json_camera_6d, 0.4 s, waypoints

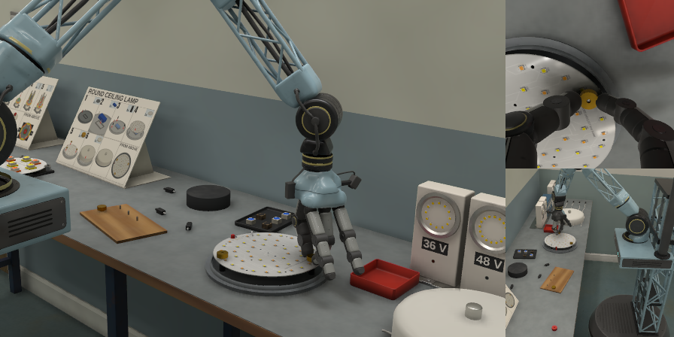R 121 167 1304, -2 96 28, 39 26 -88, 16, tips 0 -22 175, 30 122 159, 0 17 178, -30 121 161. Camera 570, 2 -96 -27
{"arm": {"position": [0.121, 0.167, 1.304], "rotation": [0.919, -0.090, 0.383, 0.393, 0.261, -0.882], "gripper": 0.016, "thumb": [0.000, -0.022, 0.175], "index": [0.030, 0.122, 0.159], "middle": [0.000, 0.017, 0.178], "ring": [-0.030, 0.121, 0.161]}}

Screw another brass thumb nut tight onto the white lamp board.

{"arm": {"position": [0.121, 0.169, 1.304], "rotation": [0.986, -0.027, 0.163, 0.164, 0.274, -0.948], "gripper": 0.001, "thumb": [0.000, 0.006, 0.161], "index": [0.030, 0.108, 0.170], "middle": [0.000, -0.026, 0.152], "ring": [-0.030, 0.108, 0.169]}}
